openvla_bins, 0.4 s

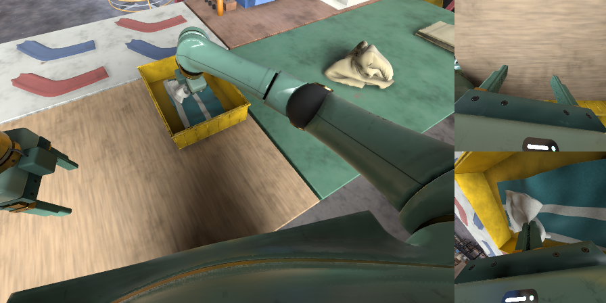R -133 -230 602, -27 2 96, 42 90 10, 4. L -324 71 346, 0 49 87, -28 -83 47, 88. Base. Camera 1289, 0 -49 -87

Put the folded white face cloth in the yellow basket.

136 145 131 114 135 124 0 128 128 128 128 128 128 204 128 128 128
